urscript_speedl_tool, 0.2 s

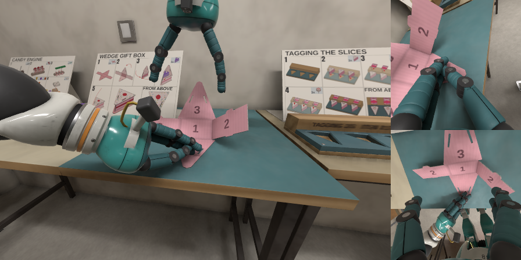R -17 4 295, -11 99 9, 97 12 -19, 126, tips 0 -75 145, 12 74 147, -12 74 147. L -12 146 216, 75 53 39, 9 50 -86, 0, tips 0 -24 140, 12 -23 157, -12 -24 157. Base. Head -12 22. Camera 159, 0 37 93, 100 0 0

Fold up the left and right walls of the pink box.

speedl(in_tool([0.060, -0.072, 0.061, -0.47, 0.03, 0.50]), a=5) # right
rq_move(1) # right
set_thumb([0.000, 0.000, 0.000]) # right
set_index([0.000, 0.000, 0.000]) # right
set_middle([0.000, 0.000, 0.000]) # right
speedl(in_tool([0.000, 0.000, 0.000, 0.00, 0.00, 0.00]), a=5) # left
rq_move(255) # left
set_thumb([0.000, 0.009, 0.010]) # left
set_index([0.000, 0.012, 0.002]) # left
set_middle([0.000, 0.013, -0.003]) # left
set_base([0.000, 0.000, 0.00])
set_head([0.00, 0.00])
